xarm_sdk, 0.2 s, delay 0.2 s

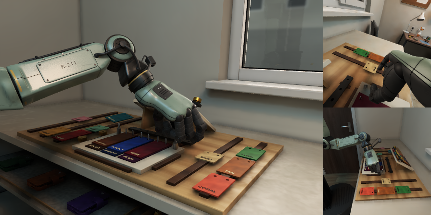R 464 -379 70, 35 -10 -93, -30 -95 -1, 35, tips 21 19 135, 21 93 137, 8 52 89, -13 48 79. Camera -167 -533 277, 93 31 -20, 32 -95 3
arm.set_servo_cartesian([464.2, -378.9, 69.7, -179.7, -21.3, -17.6])
arm.set_gripper_position(259)
arm.move_thumb(20.5, 18.6, 135.5)
arm.move_index(20.6, 93.4, 136.6)
arm.move_middle(8.1, 52.3, 89.2)
arm.move_ring(-13.3, 48.4, 79.4)

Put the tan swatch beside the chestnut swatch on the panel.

arm.set_servo_cartesian([454.8, -471.2, 70.0, -179.8, -21.9, -18.1])
arm.set_gripper_position(261)
arm.move_thumb(20.2, 18.5, 135.5)
arm.move_index(20.6, 93.4, 136.7)
arm.move_middle(8.1, 52.2, 88.6)
arm.move_ring(-13.3, 48.4, 79.2)
